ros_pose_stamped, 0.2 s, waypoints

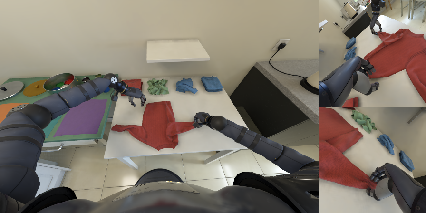R 449 -280 15, 1 0 -100, 100 5 1, 27, tips 15 26 125, 21 68 126, 4 68 125, -13 67 122, -28 71 109. L 562 107 114, 0 0 -100, -7 100 0, 31, tips 15 -24 124, 21 -70 125, 4 -70 125, -12 -70 122, -28 -72 109. Base. Camera 124 -5 662, 60 -4 -80, -7 -100 0
right_pose: {position: {x: 0.4487, y: -0.2804, z: 0.0154}, orientation: {x: 0.688, y: 0.726, z: 0.002, w: 0.002}}
right_gripper: {position: 0.0269}
right_thumb: {thumb_x: 0.0152, thumb_y: 0.0264, thumb_z: 0.1246}
right_index: {index_x: 0.0209, index_y: 0.0682, index_z: 0.1255}
right_middle: {middle_x: 0.0039, middle_y: 0.0683, middle_z: 0.1251}
right_ring: {ring_x: -0.0127, ring_y: 0.0669, ring_z: 0.1219}
right_little: {little_x: -0.0276, little_y: 0.0711, little_z: 0.1095}
left_pose: {position: {x: 0.5622, y: 0.1072, z: 0.1138}, orientation: {x: 0.035, y: -0.999, z: 0.000, w: 0.000}}
left_gripper: {position: 0.0311}
left_thumb: {thumb_x: 0.0151, thumb_y: -0.0239, thumb_z: 0.1243}
left_index: {index_x: 0.0211, index_y: -0.0702, index_z: 0.1251}
left_middle: {middle_x: 0.0044, middle_y: -0.0698, middle_z: 0.1255}
left_ring: {ring_x: -0.0123, ring_y: -0.0704, ring_z: 0.1220}
left_little: {little_x: -0.0280, little_y: -0.0721, little_z: 0.1092}
base: {forward: 0.0000, left: 0.0000, turn_left: 0.000}

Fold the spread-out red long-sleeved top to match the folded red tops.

right_pose: {position: {x: 0.4475, y: -0.2808, z: 0.0129}, orientation: {x: 0.687, y: 0.727, z: 0.000, w: 0.001}}
right_gripper: {position: 0.0098}
right_thumb: {thumb_x: 0.0152, thumb_y: 0.0351, thumb_z: 0.1238}
right_index: {index_x: 0.0208, index_y: 0.0570, index_z: 0.1249}
right_middle: {middle_x: 0.0039, middle_y: 0.0596, middle_z: 0.1250}
right_ring: {ring_x: -0.0127, ring_y: 0.0568, ring_z: 0.1219}
right_little: {little_x: -0.0277, little_y: 0.0617, little_z: 0.1095}
left_pose: {position: {x: 0.5623, y: 0.1063, z: 0.1141}, orientation: {x: 0.033, y: -0.999, z: 0.006, w: 0.001}}
left_gripper: {position: 0.0308}
left_thumb: {thumb_x: 0.0153, thumb_y: -0.0241, thumb_z: 0.1243}
left_ring: {ring_x: -0.0122, ring_y: -0.0705, ring_z: 0.1219}
left_little: {little_x: -0.0280, little_y: -0.0723, little_z: 0.1092}
base: {forward: 0.0001, left: 0.0000, turn_left: 0.000}
